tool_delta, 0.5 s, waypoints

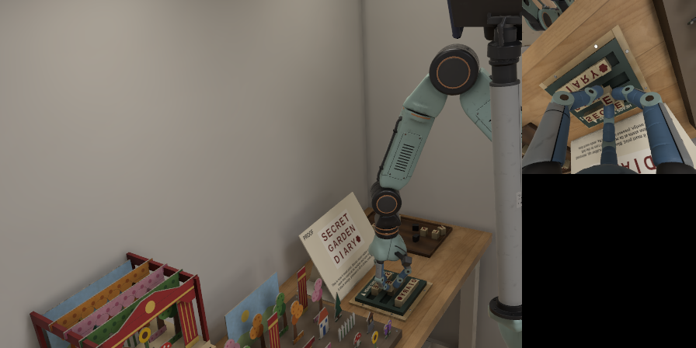R 246 885 1276, 1 100 0, -99 1 16, 18, tips 0 -18 146, 12 7 144, -17 9 147. Base. Camera 943, -4 39 92, 99 10 0

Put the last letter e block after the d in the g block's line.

R500500513499499494486t500504499i500500499m503496498
